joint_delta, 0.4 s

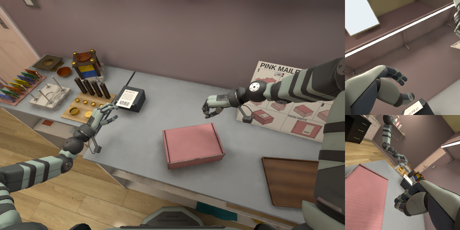R joints 124 18 -3 95 -46 -24 -67, 500 -139 182, -3 22 -97, 30 93 21, 0, tips 11 34 104, 18 40 105, 3 41 104, -11 42 102. L joints 52 60 71 81 -62 -18 -85, 543 250 144, 64 -64 -43, -47 11 -87, 29, tips 13 -19 105, 20 -60 105, 5 -59 105, -8 -34 56. Torso joints 766. Base. Head 0 54. Camera 127 1 709, 58 0 -81, 0 -100 0

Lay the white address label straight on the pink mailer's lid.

R501500499502500501499500t501504499i500500499m500499501r500500500 L497401559237508381652497t500497500i500503500m500502500r500500500 B500500500
